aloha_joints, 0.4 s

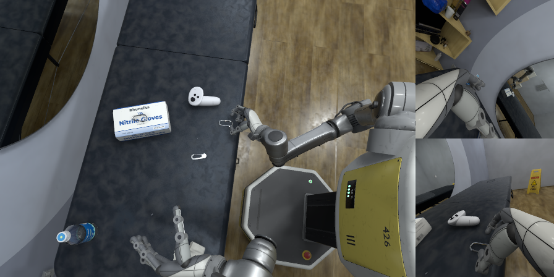R joints -18 22 -34 116 -48 -79 144, 430 -314 731, 72 3 -69, 4 -100 0, 24, tips 15 23 123, 17 79 124, 7 47 80, -11 44 71. L joints 26 13 -27 143 -7 -95 127, 577 98 1110, 65 -74 -19, -67 -67 34, 104, tips 9 10 133, 25 -112 135, 7 -113 135, -11 -113 131. Torso joints 708. Camera 464 40 1724, 5 -26 -96, -99 -15 -1
[0.450, 0.225, -0.479, 2.488, -0.115, -1.655, 2.218, 1.00, 0.009, 0.010, 0.133, 0.025, -0.112, 0.135, 0.007, -0.113, 0.135, -0.011, -0.113, 0.131, -0.319, 0.386, -0.597, 2.025, -0.840, -1.379, 2.521, 0.23, 0.015, 0.023, 0.123, 0.017, 0.079, 0.124, 0.007, 0.047, 0.080, -0.011, 0.044, 0.071, 0.708]

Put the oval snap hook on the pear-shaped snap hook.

[0.449, 0.225, -0.479, 2.488, -0.115, -1.654, 2.218, 1.00, 0.009, 0.010, 0.133, 0.025, -0.112, 0.135, 0.007, -0.113, 0.135, -0.011, -0.113, 0.131, -0.292, 0.368, -0.590, 1.942, -0.829, -1.347, 2.537, 0.23, 0.015, 0.023, 0.122, 0.017, 0.079, 0.124, 0.007, 0.047, 0.079, -0.011, 0.044, 0.071, 0.708]
